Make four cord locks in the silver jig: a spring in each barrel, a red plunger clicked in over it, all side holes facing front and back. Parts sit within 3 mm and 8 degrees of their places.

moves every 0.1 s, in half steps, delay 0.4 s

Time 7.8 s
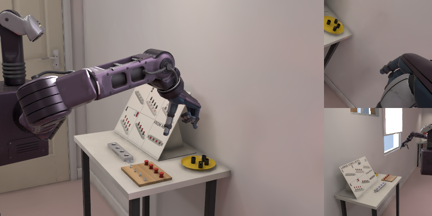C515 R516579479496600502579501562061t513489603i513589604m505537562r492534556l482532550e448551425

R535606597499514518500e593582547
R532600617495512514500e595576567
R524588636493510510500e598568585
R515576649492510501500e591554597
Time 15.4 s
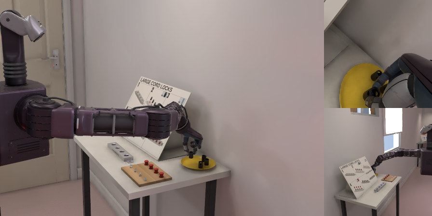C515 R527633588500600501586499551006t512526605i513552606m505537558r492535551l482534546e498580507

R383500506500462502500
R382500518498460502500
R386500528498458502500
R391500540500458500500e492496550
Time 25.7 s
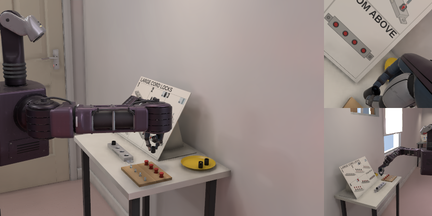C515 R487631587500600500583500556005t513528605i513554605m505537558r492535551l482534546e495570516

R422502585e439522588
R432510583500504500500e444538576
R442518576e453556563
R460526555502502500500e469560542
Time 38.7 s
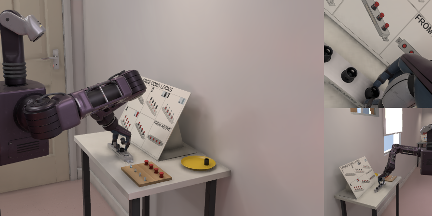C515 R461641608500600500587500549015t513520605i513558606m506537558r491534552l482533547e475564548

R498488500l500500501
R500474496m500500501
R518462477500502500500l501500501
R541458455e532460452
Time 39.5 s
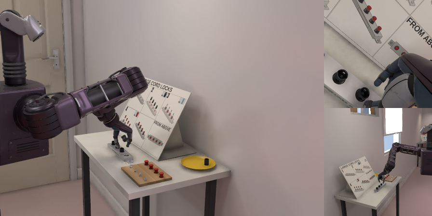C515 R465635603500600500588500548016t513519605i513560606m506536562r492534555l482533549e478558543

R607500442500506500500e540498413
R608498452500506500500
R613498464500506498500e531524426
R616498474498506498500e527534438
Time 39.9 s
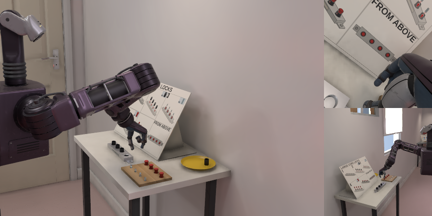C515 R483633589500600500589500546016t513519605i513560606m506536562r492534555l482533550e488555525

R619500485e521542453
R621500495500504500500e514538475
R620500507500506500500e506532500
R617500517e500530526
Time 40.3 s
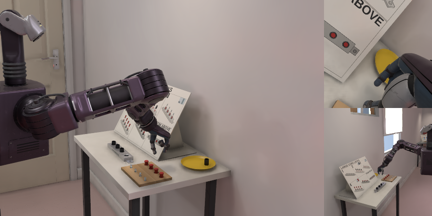C515 R506633581500600500591500542016t513519605i513560606m506536562r492534555l482533550e495559511

R607506524500504498500e495532542
R594510527
R563516523502502496500
R533520514
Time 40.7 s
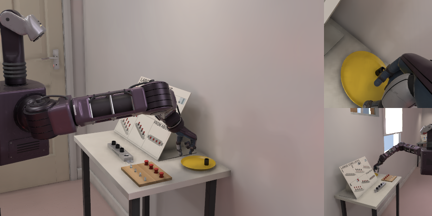C515 R530633581499600499592501539016t513520605i513560606m506536562r492534555l482533550e496565510

R509514509
hold
hold
hold
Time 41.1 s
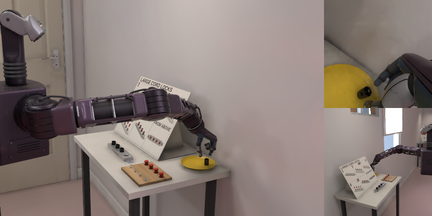C515 R545637585500600499592500538016t513520605i513560606m506536562r492534555l482533550e495572518

hold
hold
R498500502
hold
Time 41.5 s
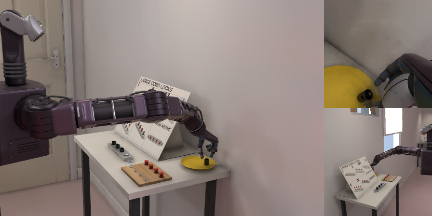C515 R545637586500600500593500538016t513520605i513560606m506536562r492534555l482533550e495573518

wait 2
R496504500
R496510500
R498514500
R498514502
R498512502
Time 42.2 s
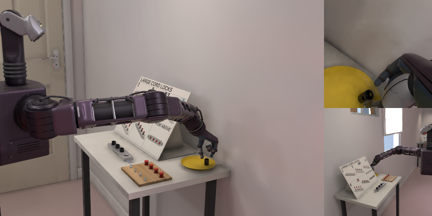C515 R545638586500600500593500538016t513520605i513560606m506536562r492534555l482533550e495574519

R498510500
R498506500
hold
R496500500
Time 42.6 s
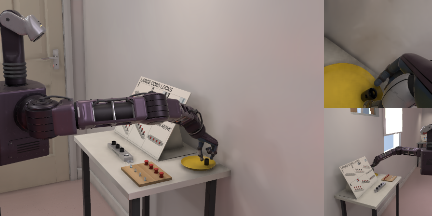C515 R545641586500600500592500538016t513520605i513560606m506536562r492534555l482533550e494575519

hold
hold
Rt500506500i500494500
hold
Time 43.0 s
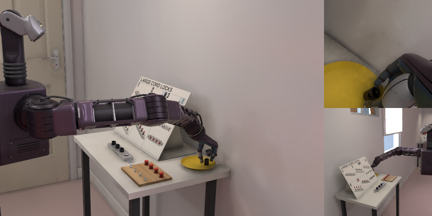C515 R545642586500600500593500538016t513520605i513560606m506536562r492534555l482533550e494576519

Rt500506500i500494500
Rt500506500i500494500
Rt499506500i500494500
Rt500504499i500495499
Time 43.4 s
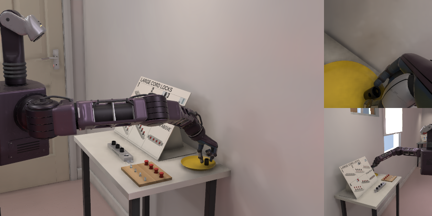C515 R545642586500600500593500538010t513524605i513555606m506536562r492534555l482533550e494576519

Rt500505498i501494498m500500498r500500498l500500499
Rm500500497l500500498
R498492500500498500500t501505498i501495498r500500497
R498480500500496500500m500500497l500500498
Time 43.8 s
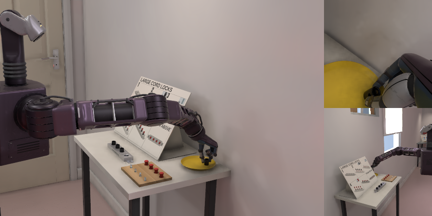C515 R545642586500600500593500538006t512526606i513553606m506536562r492534555l482533550e494576519

R488464497500492500500
R469448492500488500500e508456469
R443446486500484500500
R413460480500480500500
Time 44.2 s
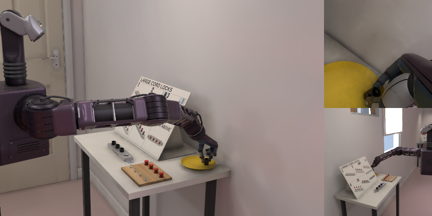C515 R545641586500600500592500539006t513526605i513552605m506537559r492534552l482533547e495575519

R393478480500476502500
R385490484500474502500e503470454
R382496491498472502500
R380500499498470502500
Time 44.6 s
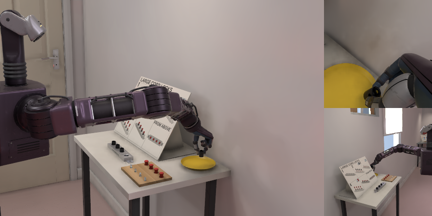C515 R535632583501600500587499549006t513526605i513552605m506537558r492534552l482533547e496566510

R381500509500470500500
R383500516500470500500
R384500524500468502500e494490526
R385500532500470502500
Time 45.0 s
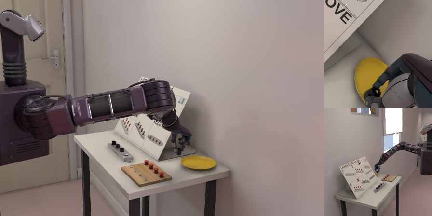C515 R512630581500600500577500564006t513526605i513552605m506537558r492534552l482533547e497562503

R389500542500472502500
R390502548500474500500
R400510549498478500500e479500573
R416518546500482500500
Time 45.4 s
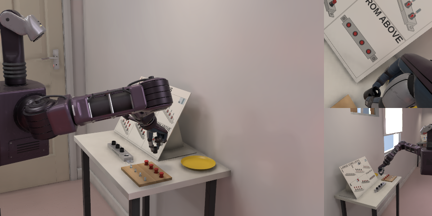C515 R490631586500600500562499579006t513526605i513552605m506537558r492534552l482533547e496560508

R441526536500484502500
R466528520500488502500
R487522507
hold
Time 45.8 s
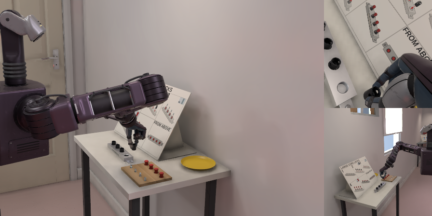C515 R470632595501600500549500587006t513526605i513552605m506537558r492534552l482533547e492561522

hold
hold
hold
hold
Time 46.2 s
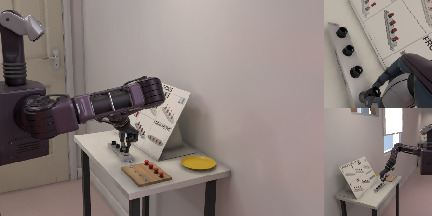C515 R466637598500600500544500590006t513526605i513552605m506537558r492534552l482533547e491565525

hold
R498500500
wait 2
R498504500500504500500
R496510502500510498500
R496516502
R498518502
R498518500
R498514500
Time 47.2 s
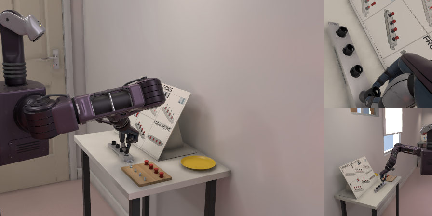C515 R467637598500600500546500589006t513526605i513552605m506537558r492534552l482533547e491566526

hold
hold
hold
Rt501503499i500498499
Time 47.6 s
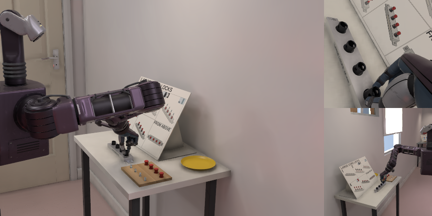C515 R466641598500600500548500588006t513526605i513552605m506537558r492534552l482533547e491569527

Rt500499500i500499500
Rt500498500i500502500
Rt500496500i500504500
Rt500496500i500505500
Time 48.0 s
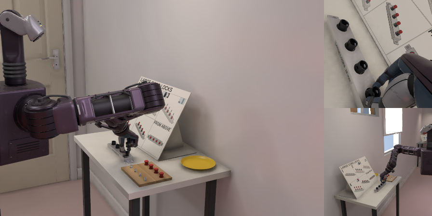C515 R466642598500600500548500588006t513526604i513552605m506537558r492534552l482533547e491569527

hold
hold
Ri500502500
R498494500
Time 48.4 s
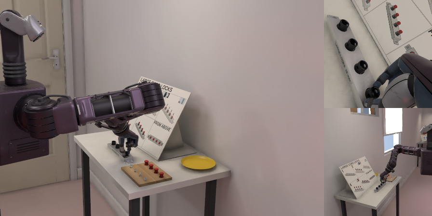C515 R466642598500600500548500588012t513522605i513555605m506537558r492534552l482533547e491569527

R498482500
R501468488500502500500m500500502r500500501l500500501e505472482
R509458465m500500503r500500502e511464463
R517462435500504500500m500500503l500500501e519466437
R523476409m500500502r500500502l500500501e526482412
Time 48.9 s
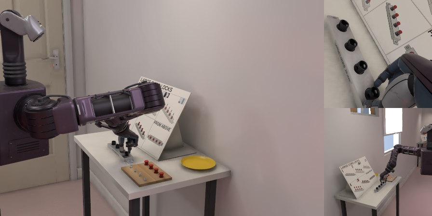C515 R466640598500600500548500588015t513520605i513558605m506537558r492534552l482533547e491568526

R525496402r500500502l500500501e525494404
R523510407500502500500m499500501l500500501e521506409
R517520431
R509524461498502500500l501500501
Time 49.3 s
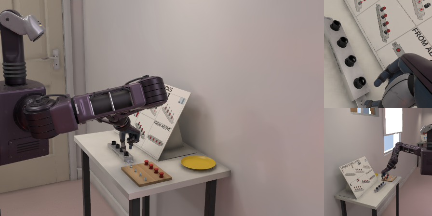C515 R470634586500600500550500587015t513520605i513559605m506536561r492534554l482533548e494562515

R501522484
hold
hold
Rl500499501
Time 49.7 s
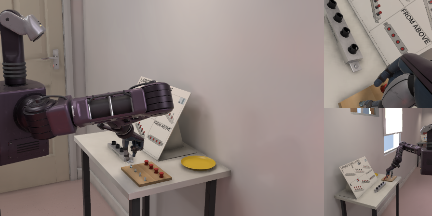C515 R474637572500600501551499586015t513520605i513559605m505536562r492534555l482533549e497565501

hold
R498500502t500505500i500495500
R498506500
R498512500t500505500i500495500
R498516500t500504499i500496499l500500499
R498516500t500505499i500495499m500500498r500500498l500500498
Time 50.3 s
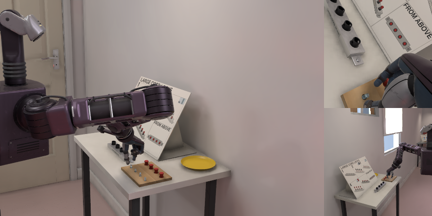C515 R474638571500600500551500586014t513520605i513559605m505536562r492534556l482532550e498566501

R498516500t500502499i500498499m501500500r500500499l500501500
R498512500t500502499i500497499m500500499r500500498l500501499
Rt500498501i500502501m500500502r500500501l500500501
R498502502
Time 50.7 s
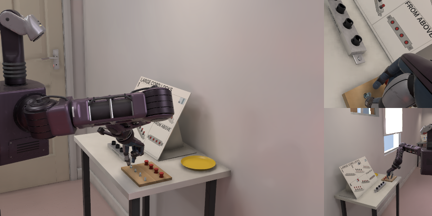C515 R474641571500600500551500586005t513527604i513552605m505536562r492534556l482532550e498568501

Rm500500501
Rt500499500
Ri499500500
Rt500506500i500495500
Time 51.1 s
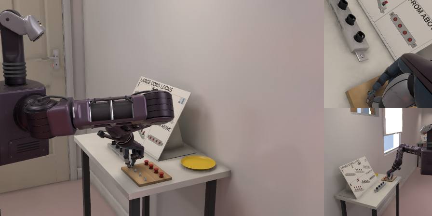C515 R474643571500600500551500586004t513528604i513551605m505536562r492534555l482533549e498569501

Rt500505500
Rt500505500i501494500
Rt500505500i501494500
Rt500502500
Rt500503499i500496498m500500499r500500499l501500499
